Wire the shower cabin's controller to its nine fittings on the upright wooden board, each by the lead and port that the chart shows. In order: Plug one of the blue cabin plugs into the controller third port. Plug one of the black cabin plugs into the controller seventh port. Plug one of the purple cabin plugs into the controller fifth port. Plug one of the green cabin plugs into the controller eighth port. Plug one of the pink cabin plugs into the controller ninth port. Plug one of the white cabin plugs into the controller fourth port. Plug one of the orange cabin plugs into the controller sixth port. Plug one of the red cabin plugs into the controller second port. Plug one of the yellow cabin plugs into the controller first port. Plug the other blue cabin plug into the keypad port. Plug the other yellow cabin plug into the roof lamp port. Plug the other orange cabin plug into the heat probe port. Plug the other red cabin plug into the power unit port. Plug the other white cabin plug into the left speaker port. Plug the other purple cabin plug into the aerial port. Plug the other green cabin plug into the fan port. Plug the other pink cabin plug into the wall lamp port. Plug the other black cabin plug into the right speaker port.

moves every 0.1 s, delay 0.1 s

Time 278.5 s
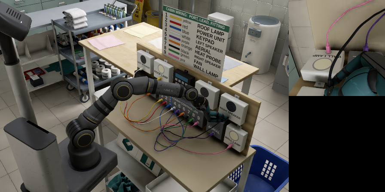C534 R601711515598513488489598513000t513530605i514550607m505537554e483663503

R504499502497499503500t503532484i506468482
R505499503496499505500t504534482i507466480
R505498503495499506500m500501499
hold
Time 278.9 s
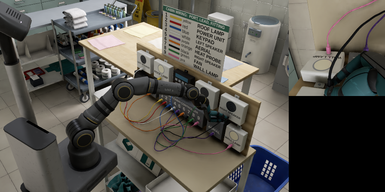C534 R601711515598517489484598509000t513531605i513549606m505537553e485664503

R504499503498499503500
R504500503499499501500
hold
hold
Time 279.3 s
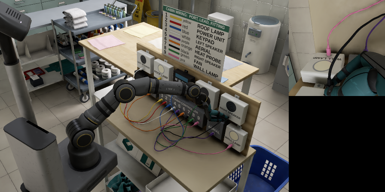C534 R601711515598519489482598507000t514531605i513549606m505538553e486665503

hold
R504500504499499501500
R505500505498499502500
R507499507497499504500
R508499508497499504500
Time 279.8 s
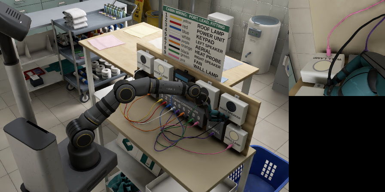C534 R601711515597520489481598506000t514531605i513549606m505538553e486666503

R509499508497498504500t501533482
R509500508
hold
hold
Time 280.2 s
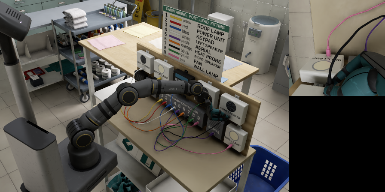C534 R603710516596524489476597502000t515532605i513550607m505538553e489670503

Rt499531483
hold
hold
R502500502t498517493i503481492
R499500499t501500500i500499500
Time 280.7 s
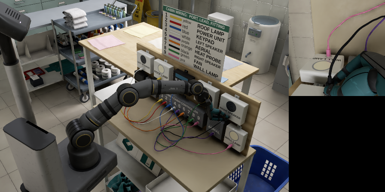C534 R603710516596524489476597502000t516532605i513550607m505538553e490670503

R498500499t500499500i500501500
R499500499500500500500t500498500i500501500
Rt500499499i500501499
Rt500498499i500502499
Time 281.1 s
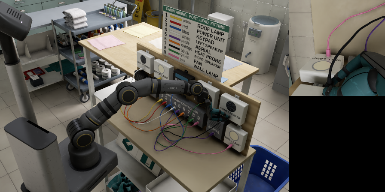C534 R602710516597524490476597502003t516530605i513552607m505538553e488668503

Rt498493500i499505499m500498503
Ri499504499m500499503
Rt497496500i499501499m500499506
Ri500499500
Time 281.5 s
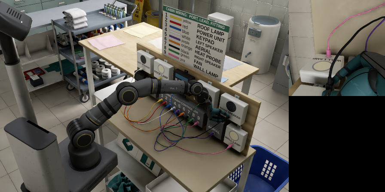C534 R602710516597524490476597502010t514524605i512556605m505537556e488668503

R499500499t499501500i500498500m500500503
Rm500500502
Rm500500502
hold
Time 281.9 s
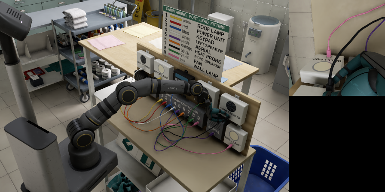C534 R602710515597524490476597502009t513524605i513555606m505536559e488668503

Rm500500502
Rm500500502
hold
R495498501
R485495501
R471489499t499497500i500502500
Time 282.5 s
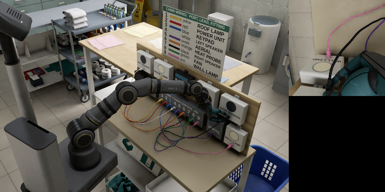C534 R601710515597524490476597502008t513525605i513554605m506536562e488668503

R457481495
R446472489t500495500i500505500
R438464484t500494500i500506500
R434458480t500496500i500504500
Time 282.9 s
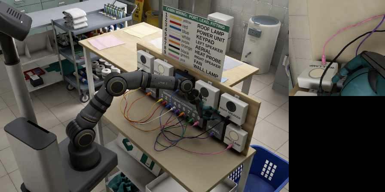C534 R588704513597523490477597502013t513521605i513558605m505536562e477656502

R432456478t500493500i500507500
R436458479t500497500i500503500
R442462480t500493500i500507500
R453469484t500498500i500502500
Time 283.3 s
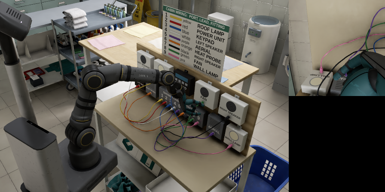C534 R567690506597523490477597502022t512515605i513564606m505536562e457642491

R465476488t500493500i500506500
R477484492
hold
R496496498
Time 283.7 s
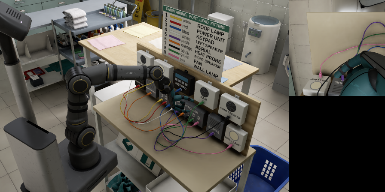C534 R556683502597523490477597502031t512509605i513569606m505536562e445639480

hold
hold
hold
hold
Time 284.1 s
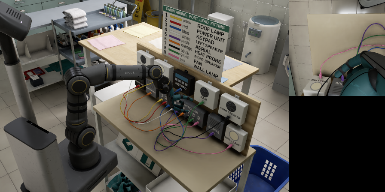C534 R555682501597524490477597502033t512508605i513570606m505536562e444639479

R501500501
hold
hold
R501500501
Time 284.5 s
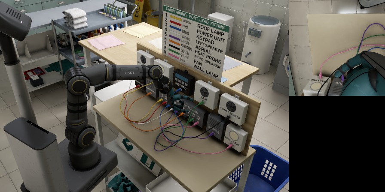C534 R555682501597524490476597502033t512508605i513570606m505536562e444639480

done
